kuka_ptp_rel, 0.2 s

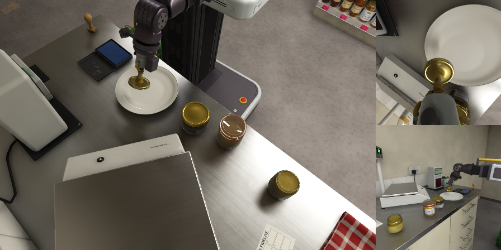R joints 89 94 28 39 0 -69 -93, 66 -628 991, 2 -43 -90, -8 90 -43, 0. Torso joints 630. Camera 454 -934 1589, -27 41 -87, 80 60 3

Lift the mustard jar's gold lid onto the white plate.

PTP_REL {A1 0.65, A2 -0.51, A3 -0.4, A4 -0.4, A5 -0.02, A6 0.47, A7 -0.51}
